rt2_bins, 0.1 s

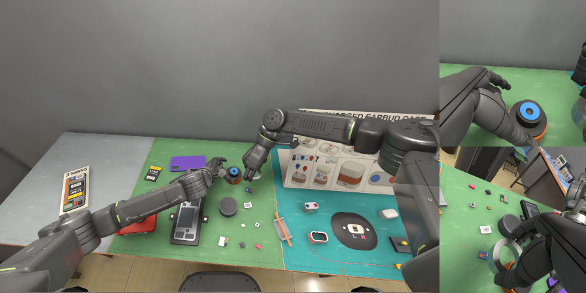R 456 -120 894, 0 0 -100, -73 68 0, 46, tips 11 8 105, 19 66 105, 5 67 105, -8 36 47, -18 35 43. L 489 -32 863, 16 -68 -71, -97 -24 1, 56, tips 13 8 104, 12 -86 104, 5 -36 62, -8 -34 55, -18 -33 48. Base. Camera 131 -1 1438, 64 0 -77, 0 -100 0

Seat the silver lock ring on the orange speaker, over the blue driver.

0 128 128 128 128 128 128 157 128 128 128 128 128 128 128 128 128 128 128 128 128 128 128 127 134 128 117 126 123 63 128 128 128 128 128 128 128 128 128 128 128 129 128 128 128 128 128 128
